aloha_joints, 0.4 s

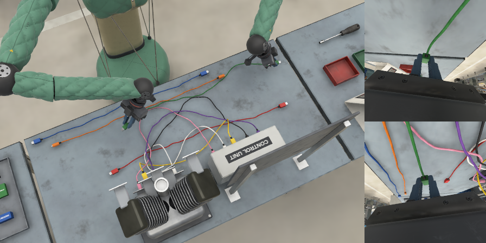R joints 102 36 -116 115 -109 97 -34, 720 -194 956, 23 -52 -82, 91 41 0, 17. L joints 108 68 -124 114 58 -89 122, 710 549 950, 17 55 -82, -96 29 0, 17. Torso joints 680. Base. Camera 1294 -197 2401, -31 15 -94, 41 91 1
[1.890, 1.187, -2.162, 1.982, 1.020, -1.558, 2.129, 0.15, 1.788, 0.626, -2.029, 2.013, -1.907, 1.698, -0.601, 0.15, 0.680, 0.000, 0.000, 0.000]

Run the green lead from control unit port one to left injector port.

[1.903, 1.095, -2.122, 1.980, 1.005, -1.452, 1.916, 0.00, 1.851, 0.618, -2.016, 1.976, -1.979, 1.592, -0.913, 0.00, 0.680, 0.000, 0.000, 0.000]
